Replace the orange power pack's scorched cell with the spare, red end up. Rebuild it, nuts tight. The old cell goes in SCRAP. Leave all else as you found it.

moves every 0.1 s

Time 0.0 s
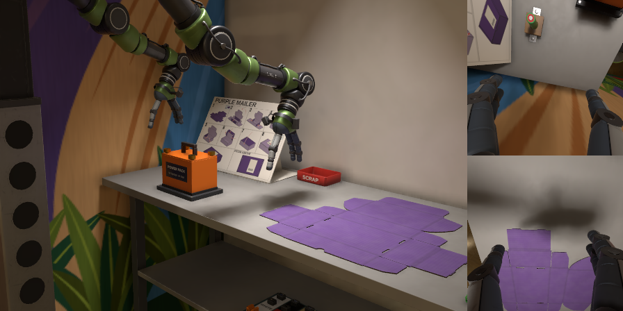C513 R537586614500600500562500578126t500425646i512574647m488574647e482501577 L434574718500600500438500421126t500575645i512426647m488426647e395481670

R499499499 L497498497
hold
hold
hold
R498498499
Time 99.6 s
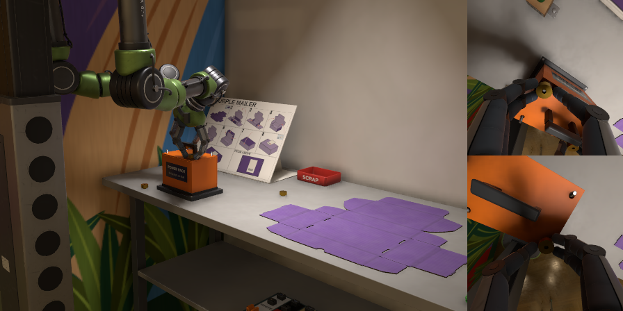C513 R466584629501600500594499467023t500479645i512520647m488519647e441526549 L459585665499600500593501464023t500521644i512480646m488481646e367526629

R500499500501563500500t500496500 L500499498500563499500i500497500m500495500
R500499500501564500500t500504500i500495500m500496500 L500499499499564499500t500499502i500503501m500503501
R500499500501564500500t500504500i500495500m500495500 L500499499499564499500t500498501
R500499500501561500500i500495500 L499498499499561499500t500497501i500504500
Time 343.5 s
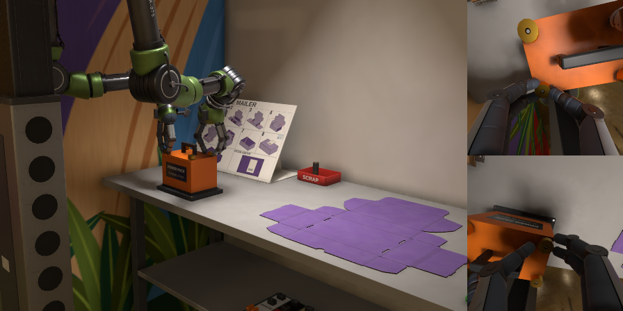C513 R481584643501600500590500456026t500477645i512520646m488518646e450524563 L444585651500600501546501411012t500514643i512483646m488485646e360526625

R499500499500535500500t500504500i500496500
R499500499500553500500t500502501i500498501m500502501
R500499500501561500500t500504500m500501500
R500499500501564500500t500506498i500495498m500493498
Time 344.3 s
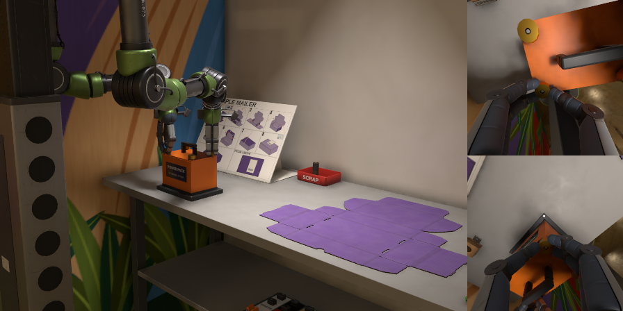C513 R481584643500600499496499400013t500484644i512512645m488516646e441526550 L444585651500600501546501411012t500514643i512483646m488485646e360526625

R499498500502527499500t500498501i500504501m500501500
Rt500496501i500506501m500502500
R499499500500505500500t500495500i500506500m500503499
R499500500t500495500i500505500m500503499
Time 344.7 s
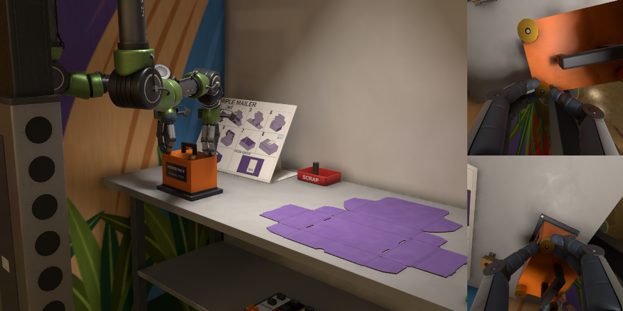C513 R481584643500600501473501404021t500480645i512518646m488519647e440526548 L444585651500600501546501411012t500514643i512483646m488485646e360526625

Rt500497500i500504500
Rm500502500
Rt500499500i500502500m500502500
Ri500502500
Rm500502500
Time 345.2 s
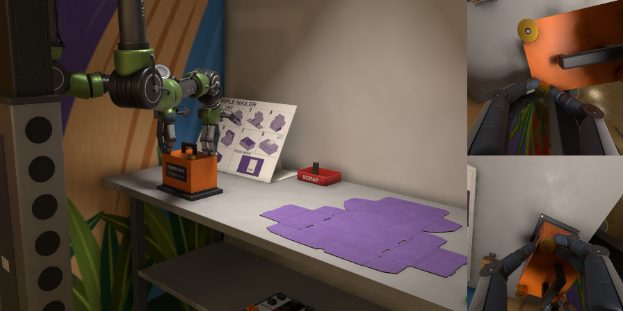C513 R481584643500600500473500404028t500477645i512522646m488522646e440526548 L444585651500600501546501411012t500514643i512483646m488485646e360526625

R499499499500496500500t500499501
R499500499500480500500
R499500499500462500500
R499500499501447500500
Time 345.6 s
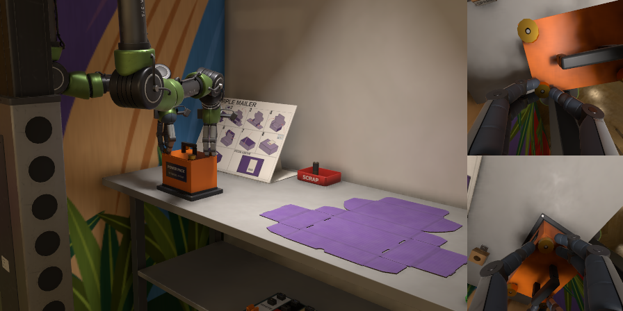C513 R481584643500600499496499400031t500476646i512523646m488523646e441526549 L444585651500600501546501411012t500514643i512483646m488485646e360526625

R499499500501440500500
R499498501502438500500
R499498501501440500500t500501499i500501500m500501500
R499498501501455500500t500505499i500498500m500498500
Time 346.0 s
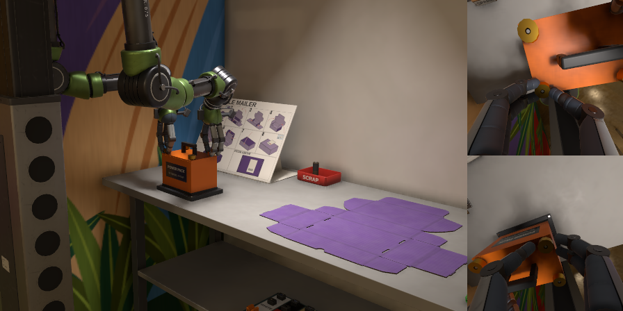C513 R481584643501600500557499418030t500476645i512523646m488524646e444526554 L444585651500600501546501411012t500514643i512483646m488485646e360526625

R499498501501473501500t500501500i500499501 Lt500477488
Rt500505499i500497500m500497500
R500499500t500499500i500500501m500499500
R500500499500498500500
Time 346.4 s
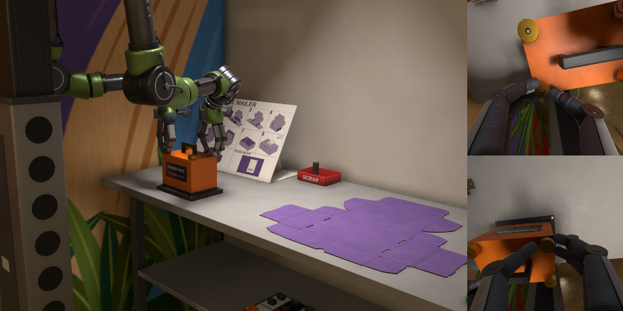C513 R481584643500600500569500428025t500479645i512522647m488521646e446525558 L444585651500600501546501411012t500514643i512484646m488485646e360526625

Ri500501500
hold
hold
Rt500503501i500495500m500497501
Rt500504501m500496501
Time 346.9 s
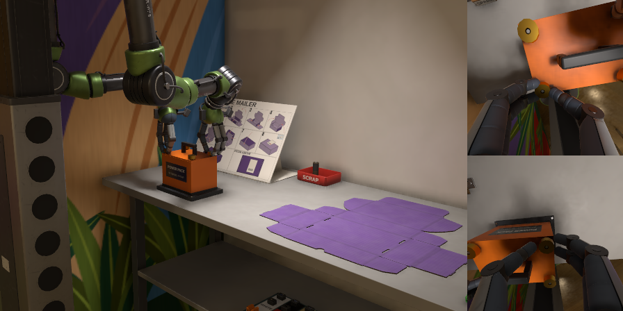C513 R481584643500600500570500428026t500478645i512521647m488521646e447525558 L444585651500600501546501411012t500514643i512484646m488485646e360526625

R499500499t500505500i500495500m500496500
Rt500505500i500495500m500494500
Rt500507497i500495498m500494498
Rt500515493i500489495m500487495
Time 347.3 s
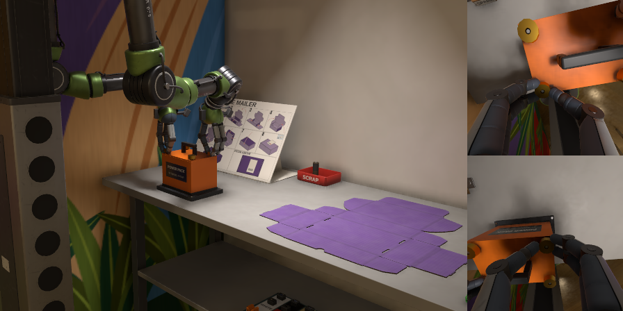C513 R481584643500600500570500428017t500483646i512516647m488518647e447525558 L444585651500600501546501411012t500514643i512484646m488485646e360526625

Rt500516492i500488495m500487494
Rt500516493i500488496m500487495
Rt500517492i500487495m500485494
Rt500518492i500486495m500484494
R499498499500502500500 Li500523489m500523489
R500498499500507500500
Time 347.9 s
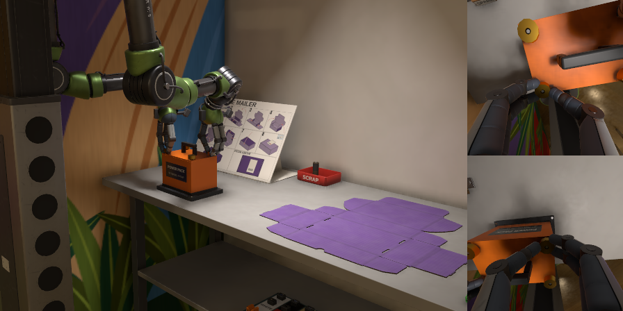C513 R481584643500600500570500428013t500485644i512514646m488516646e446525558 L444585651500600501546500411012t500514643i512484646m488485646e360526625

R500498499500514500500m500485494
R500499499500519500500
R500499499500522500500
R500498500500524500500t500521490i500484494m500482493
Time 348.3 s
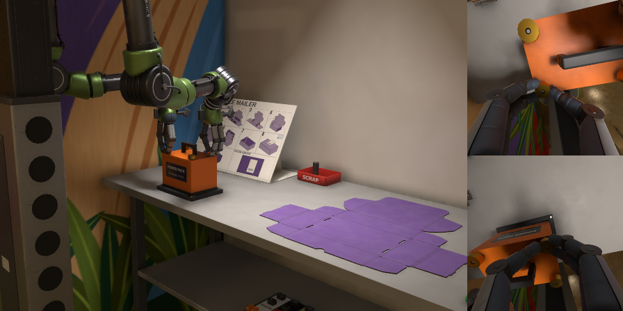C513 R481584643500600500559500419013t500485644i512514646m488516646e445526556 L444585651500600501546500411012t500514643i512484646m488485645e360526625

R500499499500524500500t500523488i500483492m500480491
R499499499500524500500t500524488i500483492m500479491
R499499499501523499500
R499499499501518500500t500523488i500484493
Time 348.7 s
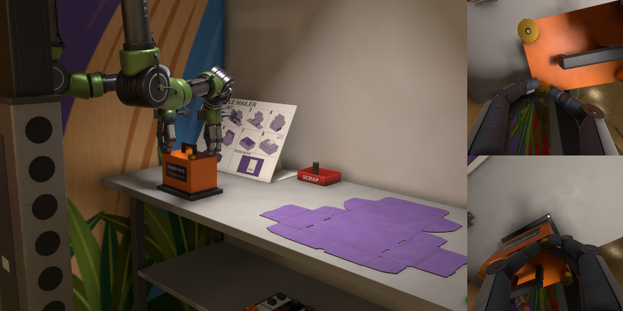C513 R481584644500600500535500406013t500485644i512513645m488517646e443526553 L444585651500600501546500411012t500514643i512484646m488485645e360526625

R499499498500512500500
hold
R497499498500503500500t500522489i500487494
hold
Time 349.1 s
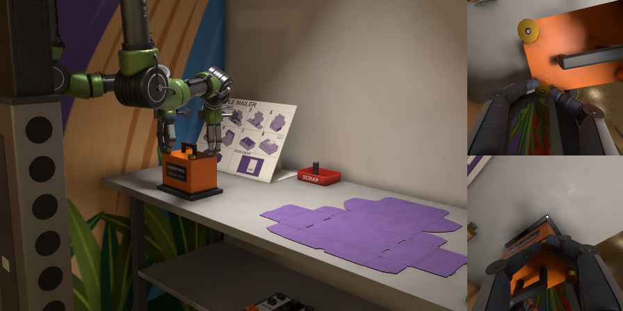C513 R482584644500600500525500403011t500485644i512510645m488517647e442526552 L444585651500600500546500411012t500514643i512484646m488485645e360526625

Ri500489495
hold
hold
R497499499500506500500
R497499499500513500500
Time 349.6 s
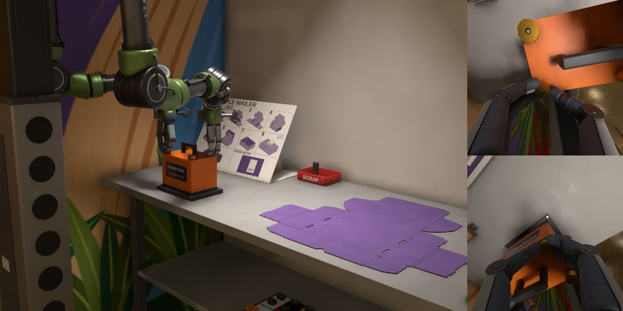C513 R482584644501600500523500403011t500485644i512510645m488517647e442526551 L444585651500600501546501411012t500514643i512484646m488485645e360526625

R497499499500518500500t500521490
R497499499500520500500
R496499498500516500500
R496499498t500520491i500492496m500476490
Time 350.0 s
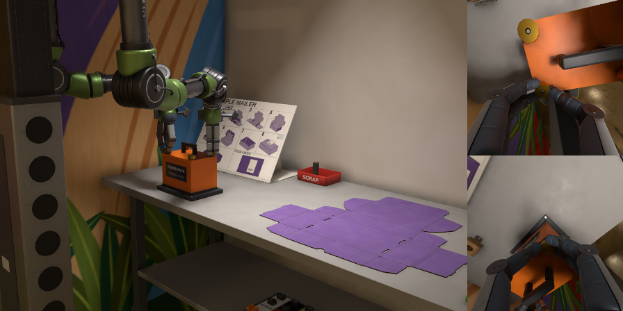C513 R482584644501600500505500400010t500486644i512509645m488518647e441526550 L444585651500600501546501411012t500514643i512484646m488485646e360526625

hold
Rt500519492i500494497
Rt500518492
R496499499500501501500m500477490
Ri500495497
hold
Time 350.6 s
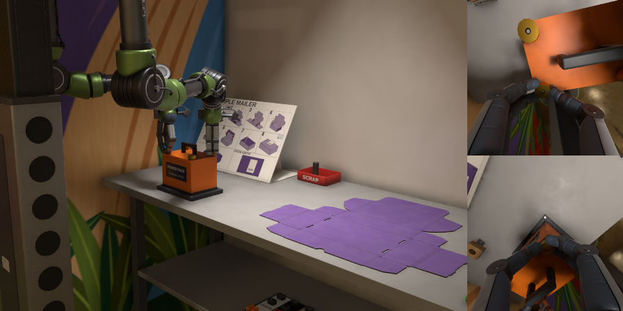C513 R482584643501600500501500400011t500486644i512509645m488519647e441526549 L444585651500600501546501411012t500514643i512484646m488485646e360526625

Rt500513494i500497498m500483493 Lt500483492i500518492m500518492
Rt500504498i500499499m500494498 L500498499t500494498i500506498m500506498
R495498499t500499500i500501500m500501500 Lt500501500i500499500m500499500
Rt500498500i500502500m500502500 Lt500502500i500498500m500498500
Rt500497500i500503500m500503500 L501498499t500503500i500498500m500497500
Rt500496500i500504500m500503500 Lt500504500i500497500m500497500
R496497499t500493501i500513501m500504500 L500496500t500506501i500496500m500495500
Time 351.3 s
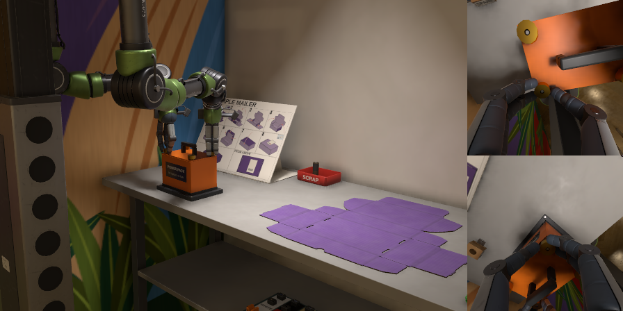C513 R482584644500600500500500400018t500482644i512511645m488523647e441526549 L445584651500600501546500411021t500518644i512480646m488479646e360526625

R496488499i500515501m500501499 L499485500500499500500t500505501i500497500m500496500
R497479498500498500500t500496501i500515501 L495473503500497500500t500504501
R499473493500491500500i500506501m500499500 L486466516500490500500t500503501m500499500
R501472486500484500500i500500501 L476467530500484500500
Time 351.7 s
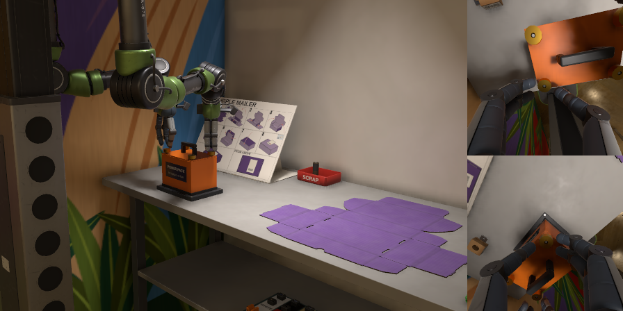C513 R481579643500600500503500400031t500477645i512526646m488524646e441526549 L444578652501600501548500412030t500523645i512477646m488476646e360526625

R501477478500479500500t500499500 L469473540500480500500
R501483472500477500500i500497500 L467481542500480500500
R501489468500476500500 L471487536500484500500
R501492466500475500500i500499500 L478492528500488500500
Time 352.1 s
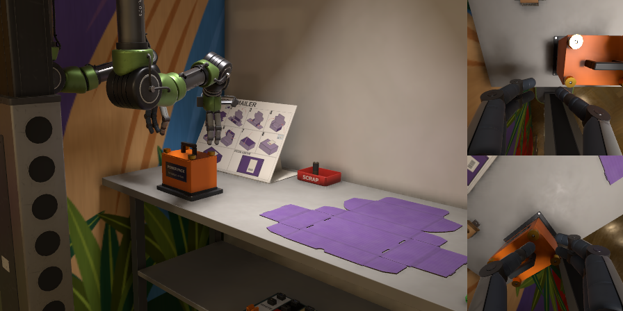C513 R482573635500600500526500403031t500476645i512524647m488523647e439526546 L434571664501600500565499424031t500524645i512477646m488476646e357526622

R501493466500475500500 L486495517500492501500
R501494466500475500500 L493497509501496501500
R501494466499475500500
R501494466499476500500
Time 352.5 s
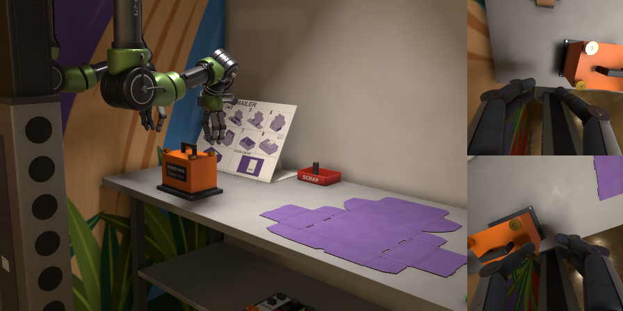C513 R482571626501600501548500412031t500476645i512524647m488523647e436526543 L431570669500600500570500429031t500524645i512477646m488476646e357526621

R500495468499478500500
R500496473500481500500 L499500499500500500500
R500497481500487500500
hold
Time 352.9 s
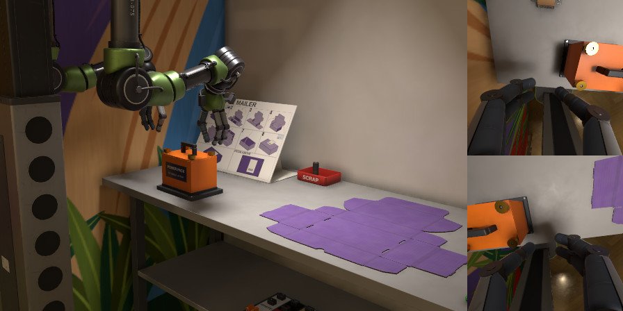C513 R483570616501600501568500427031t500476645i512524647m488523647e434526542 L431570669500600501570500429031t500524645i512477646m488476646e357526621

hold
hold
hold
hold
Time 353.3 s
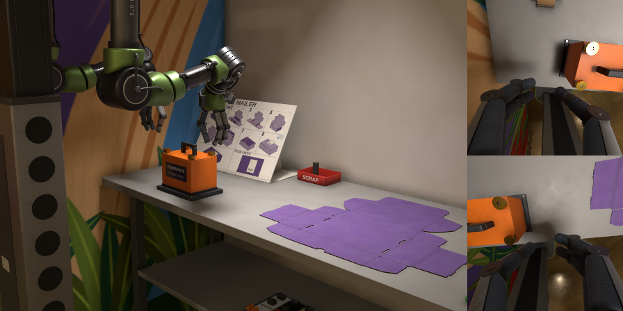C513 R483570615500600500570500429031t500476645i512524647m488523647e434526542 L431570669500600500570500429031t500524645i512477646m488476646e357526621

hold
hold
hold
L499500499
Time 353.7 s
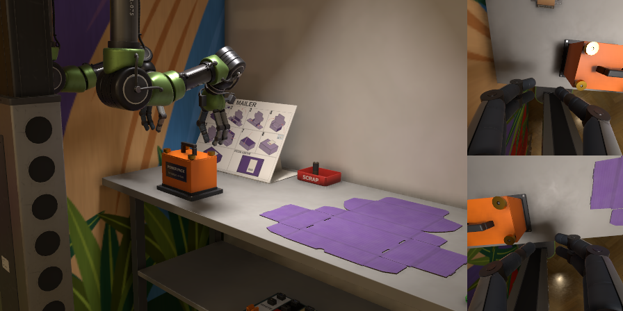C513 R483570615500600500570500429031t500476645i512524647m488523647e434526542 L431570669500600500570500429031t500524645i512477646m488476646e357526621

hold
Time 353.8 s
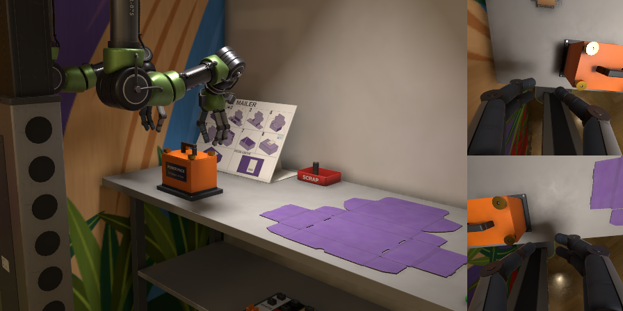C513 R483570615500600500570500428031t500476645i512524647m488523647e434526542 L431570669500600500570500429031t500524645i512477646m488476646e357526621

hold
hold
hold
hold
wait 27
done
